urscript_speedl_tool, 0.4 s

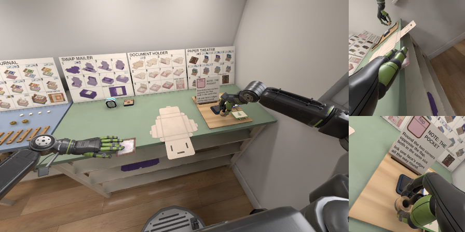R 279 441 490, 0 100 0, -11 0 99, 26, tips 15 25 124, 24 66 125, 7 66 125, -10 43 56, -22 41 51. L -330 532 267, 28 95 9, -91 30 -28, 22, tips 56 -103 75, 27 -143 98, 9 -138 116, -18 -145 98, -40 -123 85. Base. Head -12 44. Camera 1316, 0 70 72, 100 0 0

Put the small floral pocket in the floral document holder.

speedl(in_tool([-0.086, 0.011, 0.087, -0.01, 0.00, -0.01]), a=5) # right
rq_move(225) # right
set_thumb([0.000, 0.000, 0.000]) # right
set_index([0.000, 0.000, 0.000]) # right
set_middle([0.000, 0.000, 0.000]) # right
set_ring([0.000, 0.000, 0.000]) # right
set_little([0.000, 0.000, 0.000]) # right
speedl(in_tool([-0.075, -0.022, -0.112, 0.00, -0.07, -0.20]), a=5) # left
rq_move(178) # left
set_thumb([0.000, 0.000, 0.000]) # left
set_index([0.000, 0.000, 0.000]) # left
set_middle([-0.013, -0.035, -0.031]) # left
set_ring([0.000, 0.000, 0.000]) # left
set_little([0.000, 0.000, 0.000]) # left
set_base([0.000, 0.000, 0.000])
set_head([0.00, 0.00])
